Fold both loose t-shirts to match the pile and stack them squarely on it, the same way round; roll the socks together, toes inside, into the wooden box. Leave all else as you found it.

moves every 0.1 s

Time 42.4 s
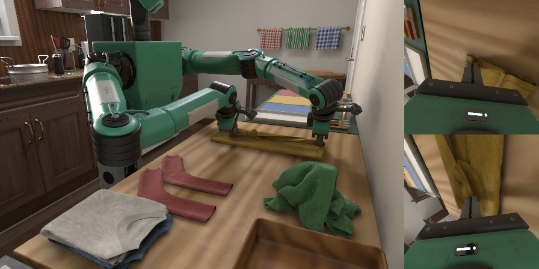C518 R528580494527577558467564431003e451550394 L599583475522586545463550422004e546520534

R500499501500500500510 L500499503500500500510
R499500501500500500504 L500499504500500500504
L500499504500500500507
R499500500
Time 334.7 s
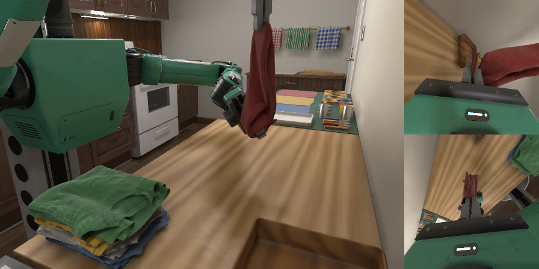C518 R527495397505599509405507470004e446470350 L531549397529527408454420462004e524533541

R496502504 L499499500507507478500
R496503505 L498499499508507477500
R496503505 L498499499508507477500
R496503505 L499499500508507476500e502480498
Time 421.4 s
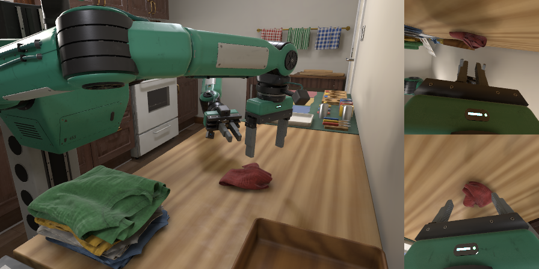C518 R536564409497600504421500439094e461502352 L521566439529528408595500530019e506516575

R504503503500485499500 L500493511
R503503503500485499495 L501493512
R503504503499485499500e504502508 L501493512
R503505503499485499500 L502493512
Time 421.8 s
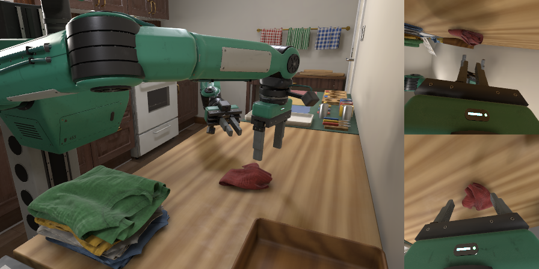C518 R538566410497600503437500422089e463503354 L522563445529528409595500530019e500515581

R502505502499484498500 L503494512
R501505502499484498495 L503494511500501500505
R501505501499484499500 L503493511502503500500
R501506501499484499500 L504493511503504500505
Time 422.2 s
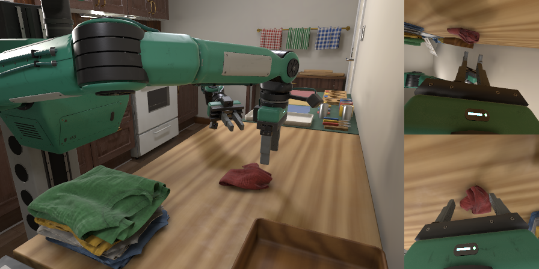C518 R539568411499600501456500410084e464505356 L524561450527529408596500528024e494514587

R500506501499484499500 L505493511504505500500
R500505500499486499500 L504494510504505501500
R499502500500492499500 L501495506
R498500500500497500497 L500498502501501500500
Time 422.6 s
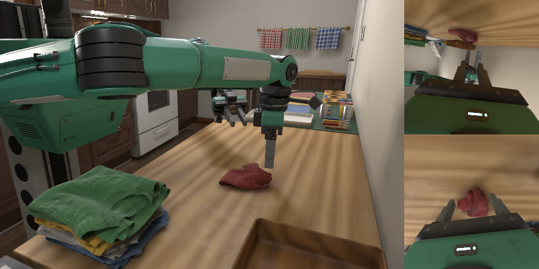C518 R540571411500600500475500403084e464507356 L526559454521534408597500522029e491509589

R499499499500499500497 L499499500500501500505
R499501499 L499497501500502500500
R499502499 L500496503502502500500
R498502500500499500500 L501497505503502500500e497503502
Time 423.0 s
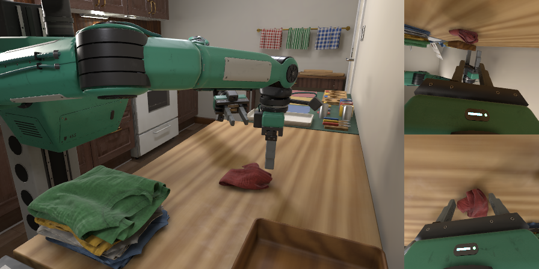C518 R540571411500600500475500403081e464507356 L527558455519535408598499520034e491507589

R498503500 L501498505502502500500e494513507
R499505500500499500500 L504496508503502501505e492515508
R499505500 L505492509504504500500
R498510499 L503495510504505500504
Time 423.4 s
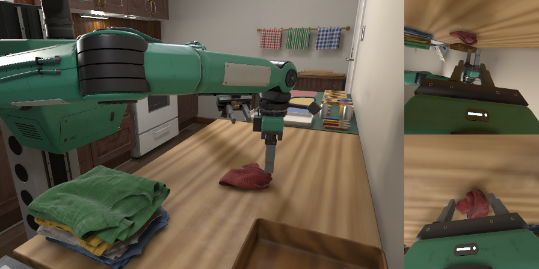C518 R540574412500600500477500403081e464509356 L529558458515539409599499516039e488513592

R499511499 L504495510504505500500
R499511499 L503495509504505501504
R499511499 L503495509504504501500e499506501
R499512499 L503495509503504500504
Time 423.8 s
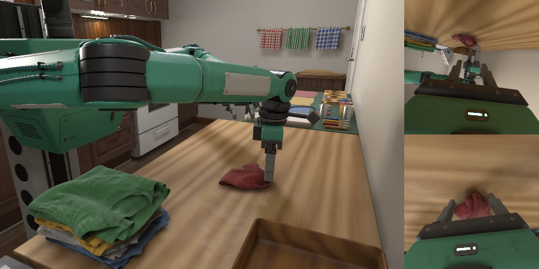C518 R540580411499600500477500403081e465511356 L531556462507545411600500508051e486516594

R499511500 L504496508503504500500
R498510500 L503496507503504500503
R498510500 L503496506502504500500
R499509500 L503496506502503500500
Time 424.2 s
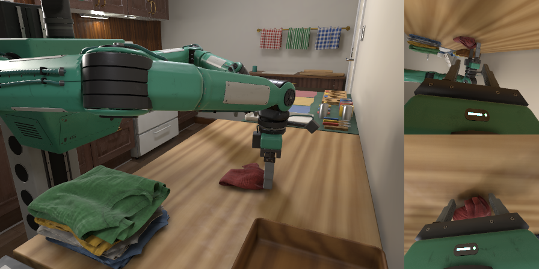C518 R540584411500600500477500403081e465514356 L533555465502548412600500502054e485516594

R499508500 L502497505503503500500
R499506499 L501497504
L500498501
L499499500500500500503
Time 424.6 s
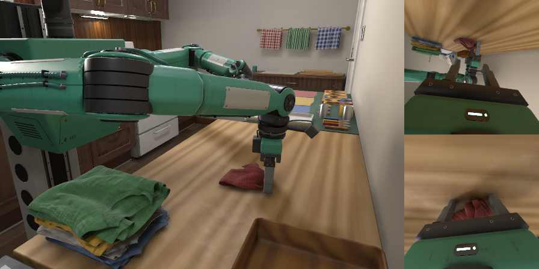C518 R540587411500600500477500403081e465516357 L534554467500550413600500499056e485516594

hold
R498499500500500500489
hold
hold
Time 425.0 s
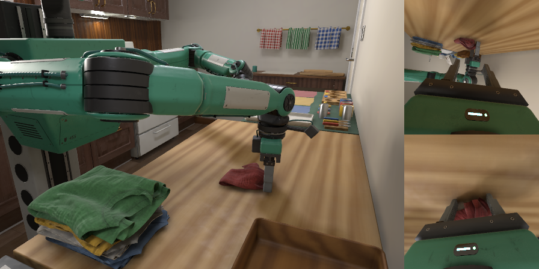C518 R540587411499600500477500403070e465516357 L534554467499550413600500499057e485516594

hold
R499499499500500499488
hold
hold
hold
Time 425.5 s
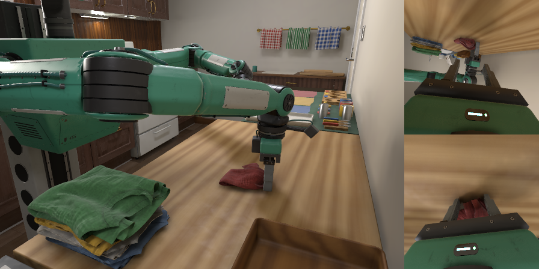C518 R540587411500600500477500403058e465516356 L534554467500550413600500499057e485516594

R499499500500500500489
hold
hold
hold
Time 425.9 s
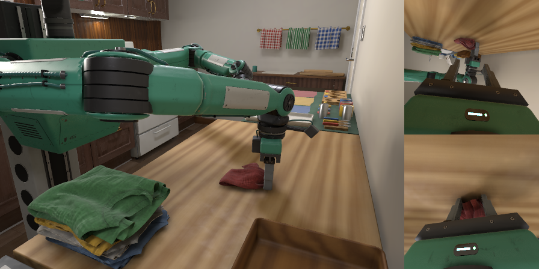C518 R540587411500600500477500403047e465516356 L534554467500550413600500499057e485516594

R499499500500500500488
hold
hold
hold
R498499499500500500488
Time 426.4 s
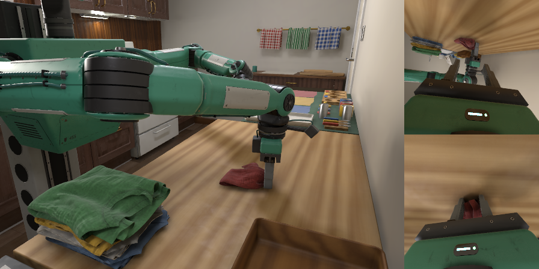C518 R540587411500600500477500403035e465516357 L534554467500550413600500499057e485516594

hold
hold
R499498500
R499498500500500500488
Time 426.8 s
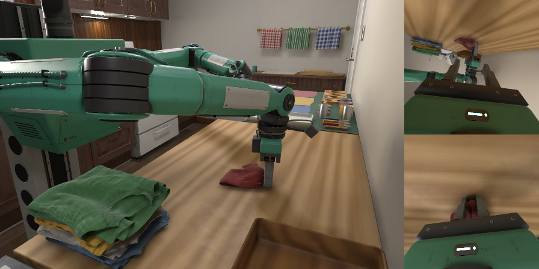C518 R540587411500600500477500403023e465516356 L534554467500550413600500499057e485516594

R499499500
hold
hold
R499499499500500500489
hold
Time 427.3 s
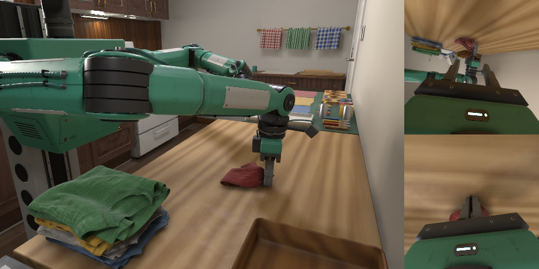C518 R540587411500600500477499403005e465516357 L534554467500550413600500499057e485516594

hold
hold
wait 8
R498496499499503500500 L501497502501501500500
R497492497497506501500 L502495505
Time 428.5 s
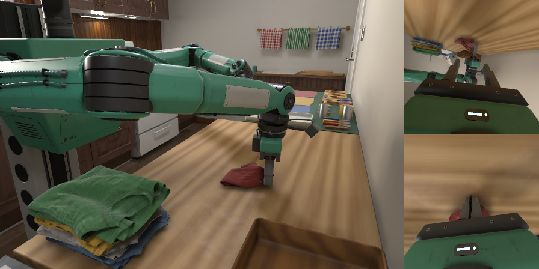C518 R540586411499600498474498404005e465515357 L535554468499551414600500499057e485516594

R496490496496508501500 L502495507501501500500
R496490497496509501500 L502495507
R496490497495509502500 L502495506501501500500
R495490497495509502500 L503495506
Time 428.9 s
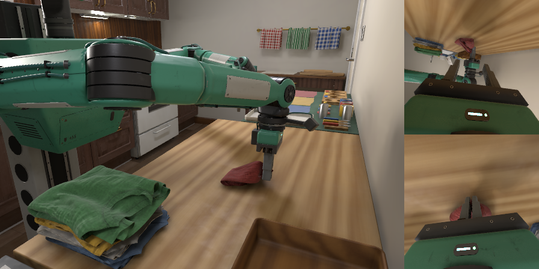C518 R538582410496600491461490408005e466512359 L536552471498552414600500497057e484516595

R495490497494510501500 L503496506501501500500
R494490496494511501500 L502496506
R493490497493512501500 L502495505501501500500
R493490497493512501500 L502495505502501500500
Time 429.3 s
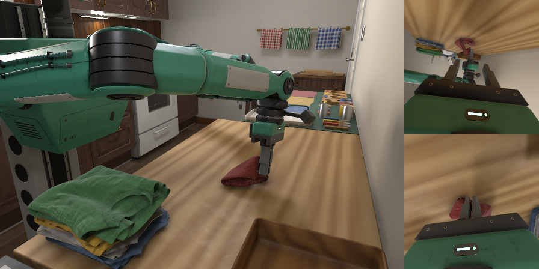C518 R536579408493598484448482416005e467508361 L538551474496552415600501496057e484517595

R492489498493512501500 L502495505
R491490498492513501500 L501496505501501499500
R490490499491513500500e502490512 L501496505501501499500
R489490499491513500500e501488512 L502496505
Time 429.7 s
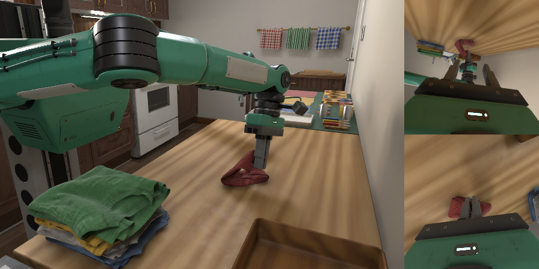C518 R532574408487595472432471432005e467503365 L539549476496554416600500495057e483517596

R488490499491514499500 L501496505501501500500
R487490500491514499500 L501496504502501500500
R486491501490514499500 L501496503
R485492501489514498500 L501496503501501500500
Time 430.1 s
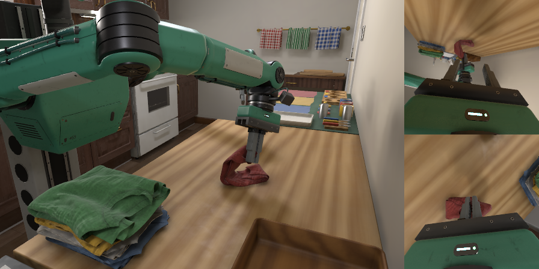C518 R527571408482591462419464454005e467499369 L541548478495556417600500494057e483517596

R485492502489514498500 L501497503
R485492503489514497500 L501497503501501500500
R484493504489513497500
R483494505490513496500 L499498502501501500500
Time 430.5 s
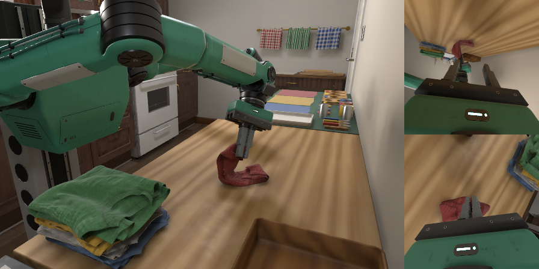C518 R522568409478585452411462475005e468495374 L541547479494557418600500492057e483516595

R482495505493514494500 L499498502502501500500
R482496505495514493500 L500498501
R482497505496514492500 L499498500501501499500
R483497507496514492500
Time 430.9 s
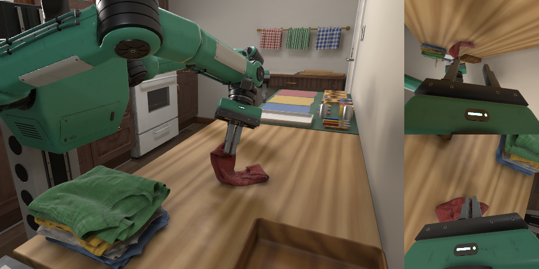C518 R513566412476583449404472500005e467492374 L542547480492558419600500491057e484516595

R483498508496514492500
R483500509496514492500 L499499500
R484500508497513492500
R484501508497513492500
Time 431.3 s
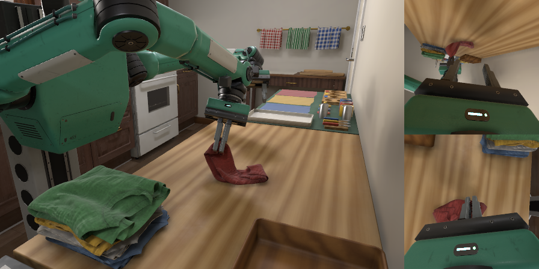C518 R507567416476583449403485521005e466489374 L542547480492558419600500491057e484516595

R484502508496514492500
R485503509496514492500
R486503510497513492500
R486504509497513492500e500494508
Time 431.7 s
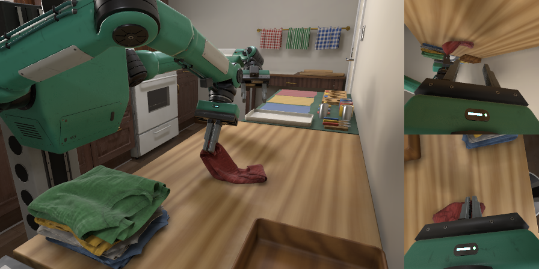C518 R500568420476583449409498541005e465487376 L542547480492558419600500491057e484516595

R487505509497513492500
R488505509496513492500
R490506509496512493500
R491506509497512493500
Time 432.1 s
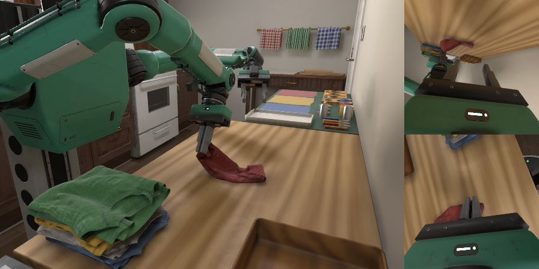C518 R496571424476583449417510555005e466484380 L542547480492558419600500491057e484516595

R491506508497512493500
R492507508497512492500
R493507508497511493500
R494507508497511493500
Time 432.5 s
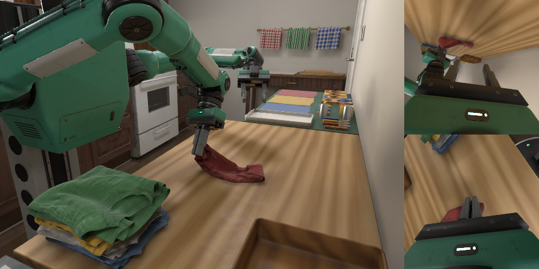C518 R493575428476583449432523570005e466484383 L542547480492558419600500491057e484516595

R495508507497511493500
R496508506497510494500
R497507506498509494500
R497507506498509494500
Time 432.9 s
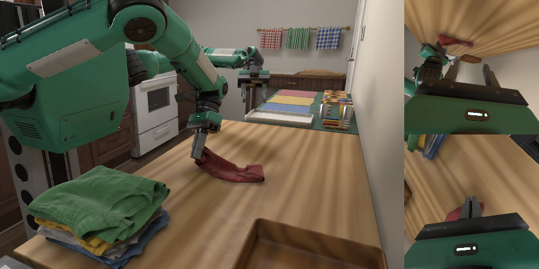C518 R492578431476583450446532578004e467485387 L542547480492558419600500491057e484516595

R497507505497509495500e504510505
R498507504497509495500e506516500
R499508504498508495500e505514500
R500507504498507495500
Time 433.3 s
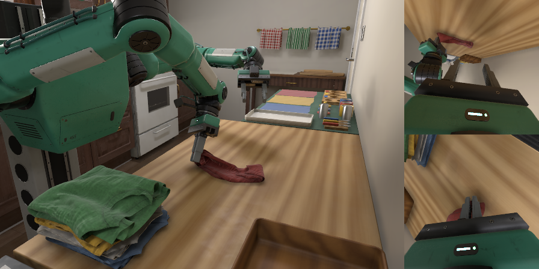C518 R492582433476583449458538583004e469489388 L542547480493558419600500491057e484516595

R500507503498507495500e503508504
R500506503499506496500e504511501
R499503501499503498500e503509501
hold
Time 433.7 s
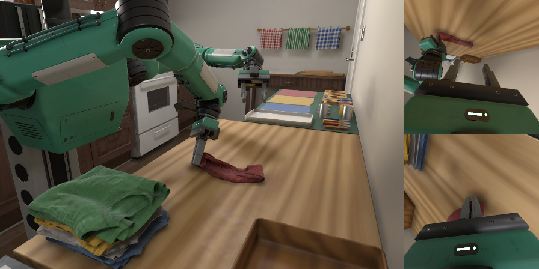C518 R492584434476583449466542584004e470492389 L542547480492558419600500491057e484516595

hold
hold
R498498501500500500510
R497498503500500500515
R497497504
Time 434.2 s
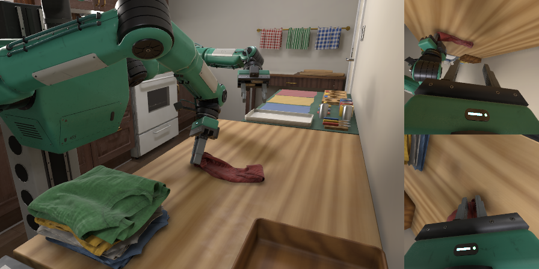C518 R492584435476583449466542584019e470492389 L542547480492558419600500491057e484516595

R497497504500500500510
R498497505
R500498505500500500506
R501498505
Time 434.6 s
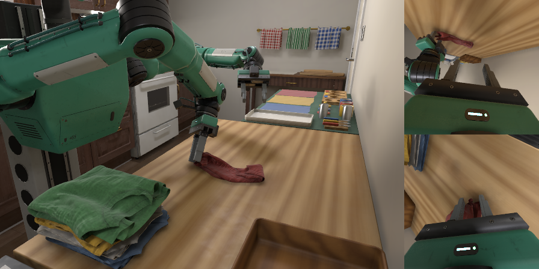C518 R491583437476582449465542584035e470492391 L542547480493558419600500491057e484516595

R501497505
R502497506
R504497507501500499503
R505497508
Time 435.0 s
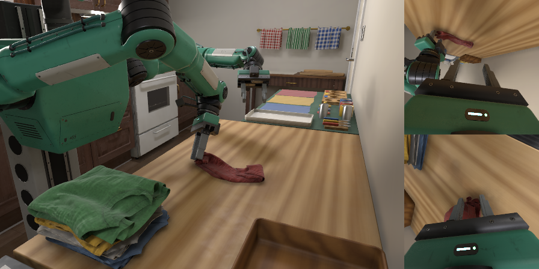C518 R493582440476583449466542584038e470493393 L542547480493558419600500491057e484516595

R506497509500500500500
R506498509
R507497509
R504494505502499500500
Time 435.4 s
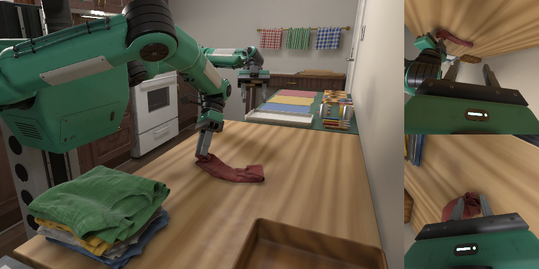C518 R496581445476583449466542584038e471494397 L542547480493558419600500491057e484516595

R501491501503497500503
R500488499504496499500
R499487499505496499500
R500486499505496500500
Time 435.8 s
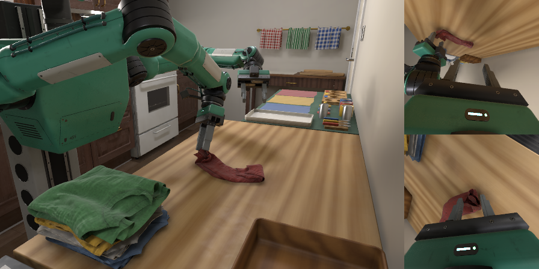C518 R497577445479586453461537585041e470491394 L542547480492558419600500491057e484516595

R501486498505496500500
R501485498506495500500
R502486498507495500503
R502488498507494501500
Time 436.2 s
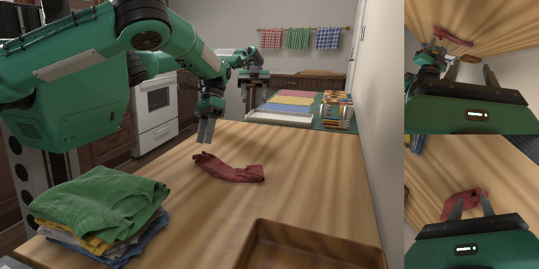C518 R498571444482590460455529585044e468488388 L542547480492558419600500491057e484516595

R502490497507494501500
R503492498507493500500
R504494497507491501500
R505496496506489501500
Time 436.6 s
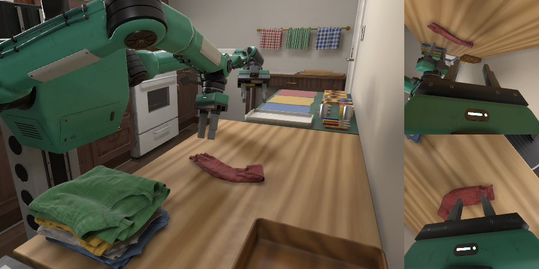C518 R500567443485593468445519581044e467488381 L542547480492558419600500491057e484516595

R506496494506489501500
R506496493507489502500
R508496491507488502500
R509496490507488501500
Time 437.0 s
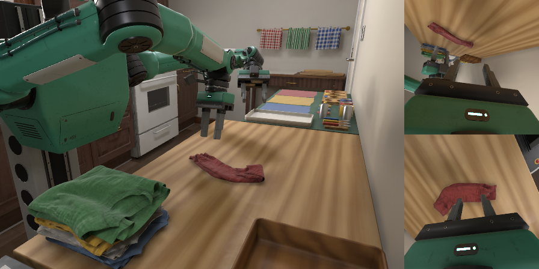C518 R503566440487596475431509571044e466490375 L542547480493558419600500491057e484516595

R510497489507488501500
R511497488507488501500
R512497487507489501500
R512498486506489502500
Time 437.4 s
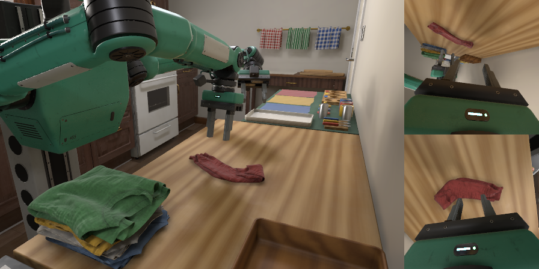C518 R509565435489598483419501558044e465493367 L542547480493558419600500491057e484516595

R512498486506489502500
R513497486506489501500
R514498485506489501500
R514499484506490501500
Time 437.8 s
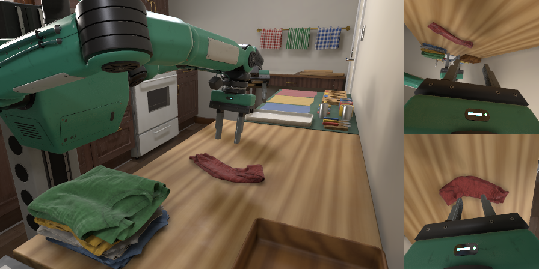C518 R515564429489599491410494543044e464497361 L542547480493558419600500491057e484516595

R513498485506491501500
R512498485505491501500
R512499486505491501500
R512499486505492501500
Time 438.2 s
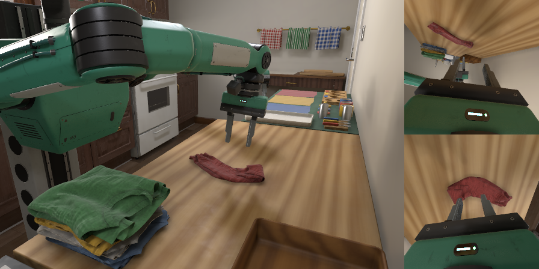C518 R522564423487599498405489529044e463501357 L542547480493558419600500491057e484516595

R511499487504493500500
R510499488503494500500
R508499490503495500500
R504499495502497500500
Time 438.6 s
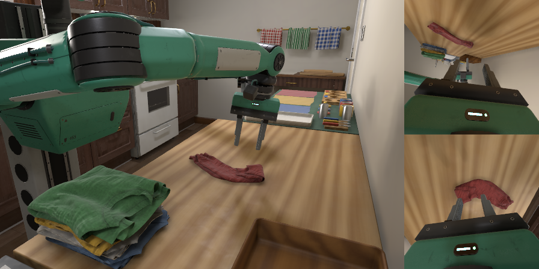C518 R527564417486599502403486519044e463504355 L542547480493558419600500491057e484516595

hold
R499499500
hold
R499500499
R502503501500499501500
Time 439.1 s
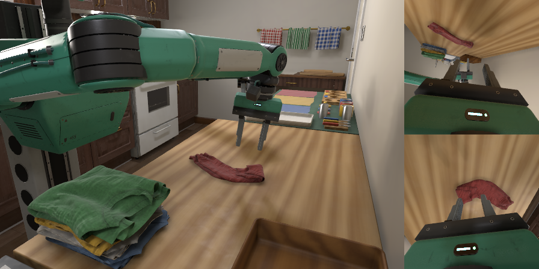C518 R527564417486599502403486518044e463504355 L542547480493558419600500491057e484516595

R505506502500499502500
R508508503500499502500
R509509503501499502500
R509510504501499503500
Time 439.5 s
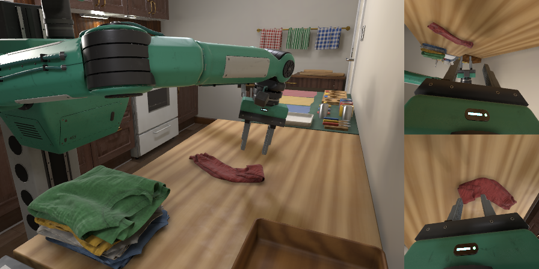C518 R531568419483598503403483516044e466507360 L542547480493558419600500491057e484516595

R509512503500499503497
R509512503500498502500
R508512503501498503500
R505513502501499503500
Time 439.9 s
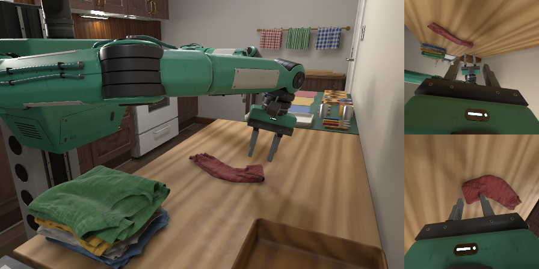C518 R535574420478597503404477514041e469512367 L542547480493558419600500491057e484516595

R503513501500499503500
R501512500500499502500
R499511500
R499511499
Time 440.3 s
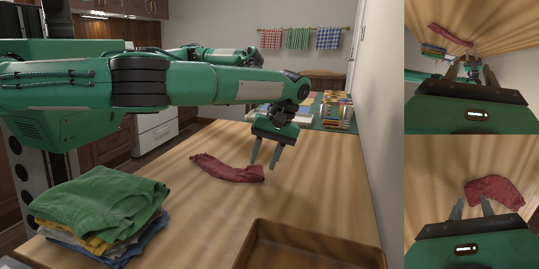C518 R537580421474597503404474513041e471516370 L542547480493558419600500491057e484516595

R499510499
R499509500
R499508500500500500500
R498506499
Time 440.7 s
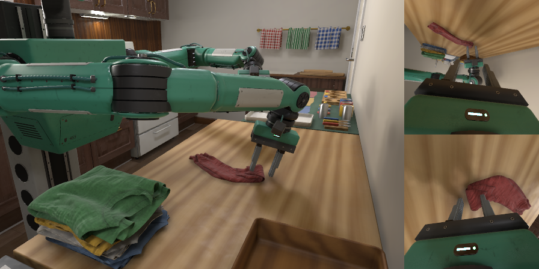C518 R537584421474597503404474513041e471519371 L542547480493558419600500491057e484516595

R498505499500500500495
R497503500500500501500
R496500500501500503495
R496499500501500504500
